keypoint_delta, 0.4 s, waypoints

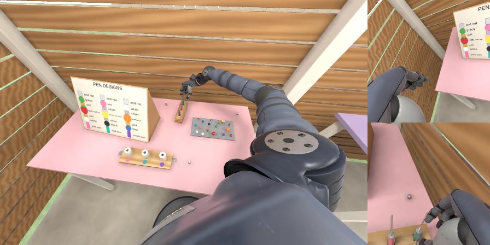R 4 522 619, -25 94 -23, -68 0 74, 15, tips 15 26 124, 15 67 126, 6 44 74, -10 40 66, -21 39 59. L -514 184 53, 0 100 0, 56 0 -83, 96, tips 15 12 123, 21 -106 124, 4 -106 125, -13 -107 122, -28 -104 102. Base. Head -34 52. Camera 626, 0 79 62, 100 0 0

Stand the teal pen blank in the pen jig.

R493524494500500500500500500t500500500i499501500m500499500r500501500l500500500 L500500500 B500500500
